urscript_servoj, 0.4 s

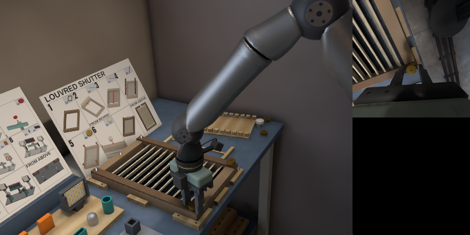R joints -4 30 12 111 -9 40 129, 503 112 855, -1 0 -100, -96 29 1, 38. Torso joints 474. Base. Camera 116 687 1459, 52 -72 -45, -83 -55 -8
servoj([-0.0618, 0.5292, 0.2145, 1.9418, -0.1637, 0.6923, 2.2446])
rq_move(166)
set_torso([0.474])
set_base([0.000, 0.000, 0.0000])

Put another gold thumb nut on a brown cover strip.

servoj([-0.0279, 0.4699, 0.1944, 1.9310, -0.1844, 0.7830, 2.1653])
